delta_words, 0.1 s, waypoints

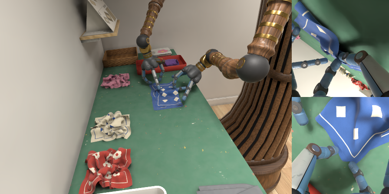R 11 607 1193, 23 97 2, -97 23 -9, 45, tips 0 -20 179, 146 0 157, 0 45 179, -146 0 157. L 125 607 1053, -76 64 -6, 64 77 5, 0, tips 0 8 177, 146 0 157, 0 -10 173, -146 0 157. Base. Camera 644, -5 52 85, 99 10 0

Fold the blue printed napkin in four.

R up 15 near 5 tipaway 0 open 1t500501500i501500499m500500500r500500501 L near 1 tipright 1 open 1t500494496i500500500m500508495r500500500 B500500501
